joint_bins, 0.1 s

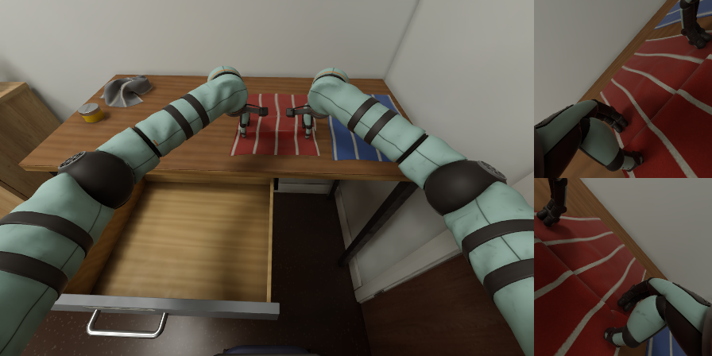R joints 85 33 -50 63 67 -85 70, 733 -120 132, 1 0 -100, 100 -3 1, 36, tips 12 15 104, 18 64 105, 4 64 105. L joints 89 26 -52 54 67 -81 67, 739 68 132, 1 0 -100, -100 3 -1, 42, tips 13 -12 104, 18 -66 105, 3 -67 105. Torso joints 148. Base. Head 0 36. Camera 215 0 531, 64 0 -77, 0 -100 0

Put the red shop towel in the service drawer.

128 128 128 128 128 128 128 115 128 128 128 128 128 128 128 128 128 128 127 128 127 128 129 127 132 128 128 128 128 128 128 128 128 128 128 128 128 128 128 128
